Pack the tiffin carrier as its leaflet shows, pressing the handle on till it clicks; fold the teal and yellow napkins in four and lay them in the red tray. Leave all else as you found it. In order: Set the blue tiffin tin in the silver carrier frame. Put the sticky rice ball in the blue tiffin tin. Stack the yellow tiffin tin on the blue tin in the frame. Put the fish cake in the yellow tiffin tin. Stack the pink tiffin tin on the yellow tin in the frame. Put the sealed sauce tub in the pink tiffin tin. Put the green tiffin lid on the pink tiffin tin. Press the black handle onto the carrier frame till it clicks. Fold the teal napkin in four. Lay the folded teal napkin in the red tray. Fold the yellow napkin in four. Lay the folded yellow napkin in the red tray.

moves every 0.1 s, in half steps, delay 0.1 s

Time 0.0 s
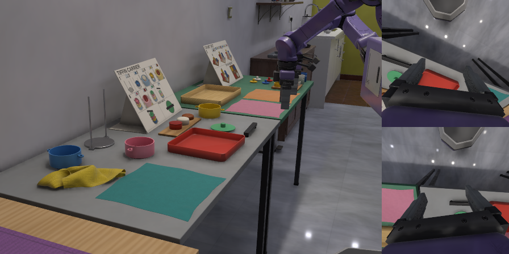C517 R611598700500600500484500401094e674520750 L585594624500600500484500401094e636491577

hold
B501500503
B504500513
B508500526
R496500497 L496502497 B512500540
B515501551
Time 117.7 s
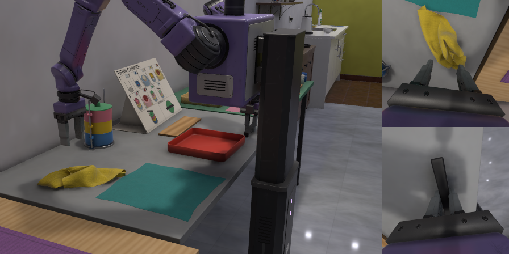C517 R566640689500600500593500463021e525513703 L407609561500600500460500409059e448485535

R498466502
R489456502
R464450507
R436452516
R412456522
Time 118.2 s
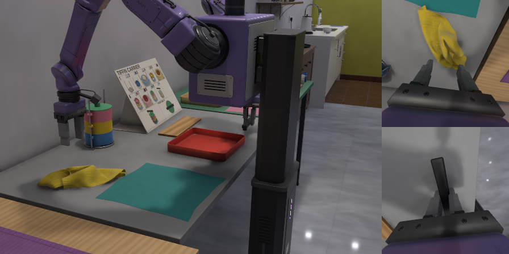C517 R562631690500600500593500463021e522505699 L407609561500600500460500409059e448485535

R402460522e493420444
R398462521
R399462515
R404464504
R407466496e629446506
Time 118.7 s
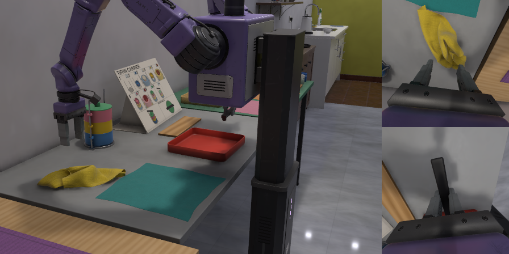C517 R540622694500600500593500463021e521487686 L407609561500600500460500409059e448485535

R407466484498498500500e641464519
R405464476500496502500e603480514
R408464460e530486492
R405462453500496500500
R404462449500496500500
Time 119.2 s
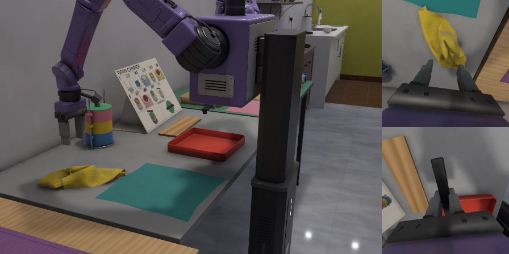C517 R518614689500600500594500465021e541479686 L408608561500600500460500409059e448485535

R406462449500496500500
R409464452498496502500
R411466454498496502500
R409466454498496502500
R405464451500494500500
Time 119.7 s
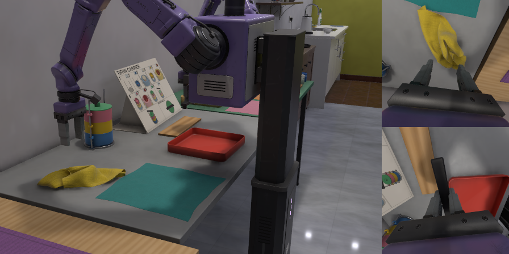C517 R497606678500600500595500468021e536476682 L407609561500600500460500409059e448485535

R404462449
R406464449500496500500
R407464452498496502500
R409464454498496502500
R409464454498496502500
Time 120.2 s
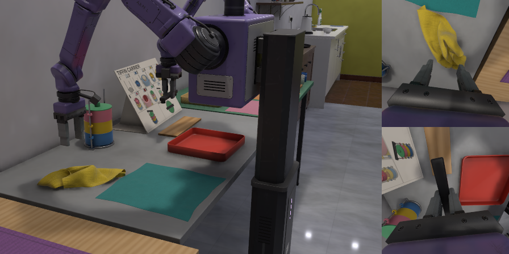C517 R475597666501600500596499472021e527477678 L407609561500600500460500409059e448485535

R407464452500496502500
R405464451500494500500e451512480
R406462449e451514478
R407464452500496502500
R409464454500496502500
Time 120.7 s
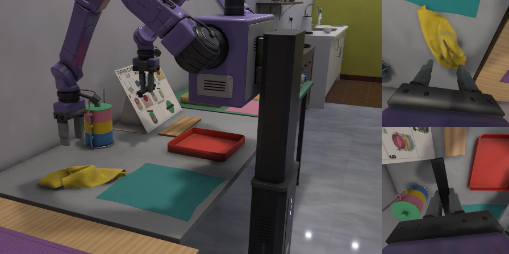C517 R454589655501600500597499475021e516479674 L407609561500600500460500409059e448485535

R408468460500496502500
R409472464
R409480474500498500500
R412486483500498502500
R414492494
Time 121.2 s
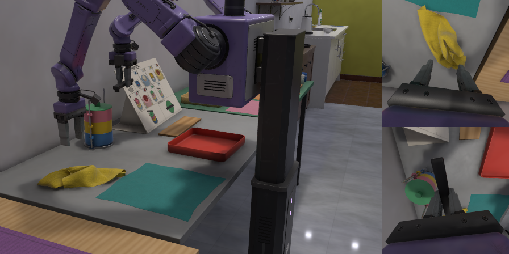C517 R433583647501600500597499477021e504484666 L407609561500600500460500409059e448485535

R418496501
R420498503
R422498503
R430506503
R444514504
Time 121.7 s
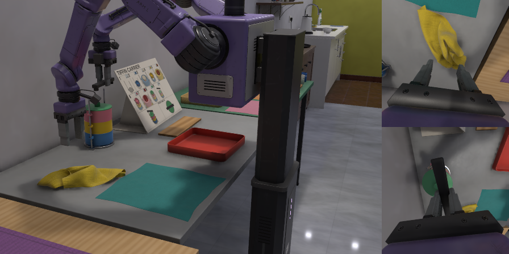C517 R414582646500600500598500478021e493495661 L407609561500600500460500409059e448485535

R465518503
R485516503
R498512502
R502506502500500500500
hold
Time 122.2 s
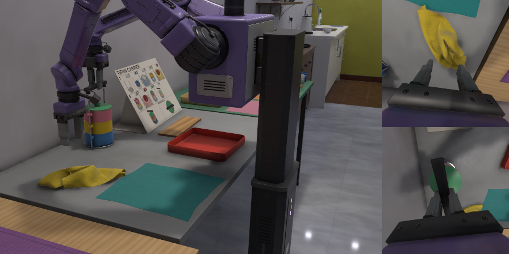C517 R408585647500600500598500478021e487503658 L407609561500600500460500409059e448485535

hold
hold
hold
R500500498
R500502498
R502504498
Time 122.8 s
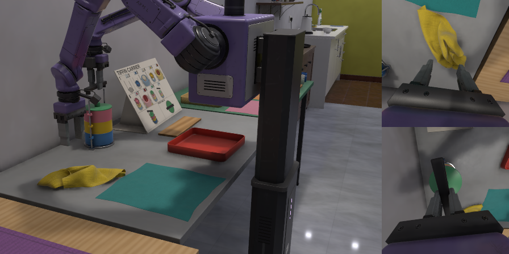C517 R408586647500600500598500478021e487504658 L407609561500600500460500409059e448485535

R502506500
R502506500
R500506500
R500506500
R500506500
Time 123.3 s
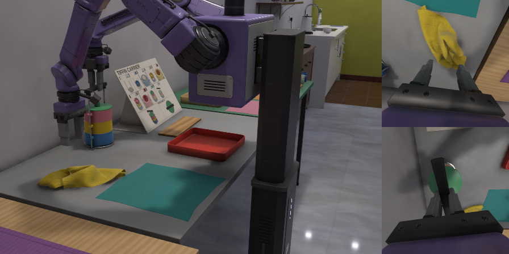C517 R409587647500600500598500478021e487504658 L407609561500600500460500409059e448485535

R500504500
R500504500
R500504500
R502506500
R502506500
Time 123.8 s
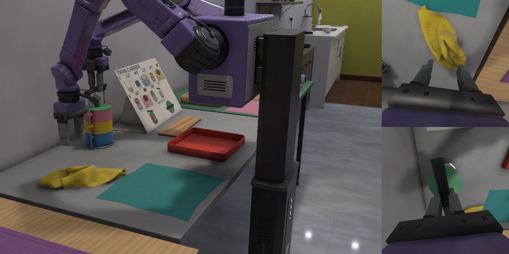C517 R408588647500600500598500478021e487505657 L407609561500600500460500409059e448485535

R500506498
R500506498
R500506498
hold
R500510500
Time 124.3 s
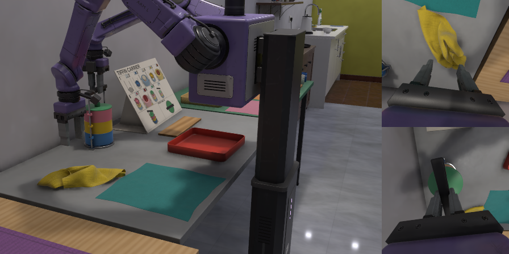C517 R409589647500600501598500478021e487505657 L407609561500600500460500409059e448485535

R500500500
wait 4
R500500500500500500500
R500502498
hold
R500504498
hold
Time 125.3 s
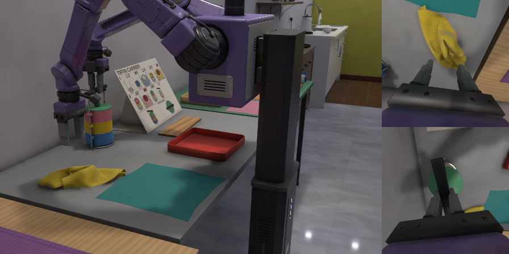C517 R409589647500600501598500478021e487505657 L407609561500600500460500409059e448485535

R500506498
R500508500
R500510500
hold
R500512500
R500514498
R500516498
hold
R500518500
R500520500
hold
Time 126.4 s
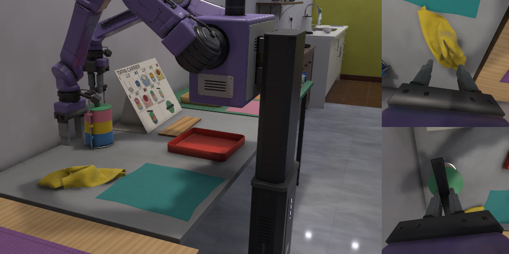C517 R409589647500600501598500478021e486505657 L407609561500600500460500409059e448485535

R500520498
R500522498
R500524498
R500526498
hold
R500528498
R500530498
R500532498
hold
R500534498
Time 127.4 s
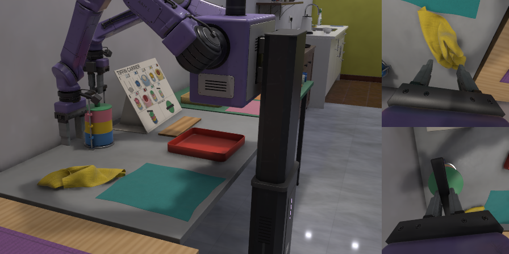C517 R409589647499600501597501478021e486506657 L408608560500600500460500409059e448485535

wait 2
R500530498
R500526498
R500520498
R500516498
R500512498
R500508498
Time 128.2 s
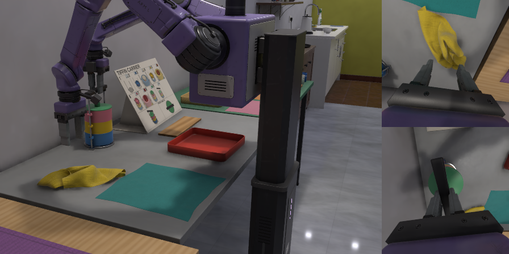C517 R408589647499600501597501478021e486506657 L407609561500600500460500409059e448485535

R500504498
R500502498
R500500498
R500498498
R500496498
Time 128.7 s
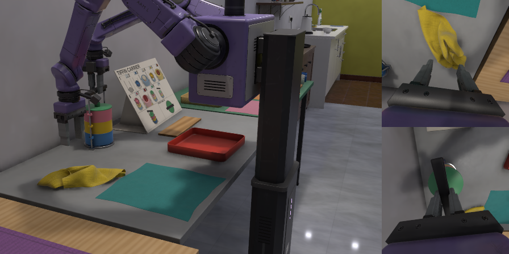C517 R408589647500600501598501478021e487505657 L407609561500600500460500409059e448485535

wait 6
R500498498500500500500
hold
hold
hold
R500498498500500500525
hold
hold
R502502500
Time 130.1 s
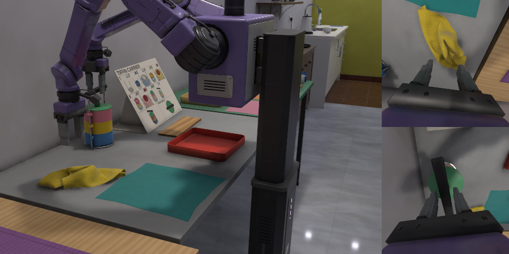C517 R408589647499600501597501478046e487505657 L407609561500600500460500409059e448485535

hold
hold
hold
hold
R500488500 L503502496500508500500
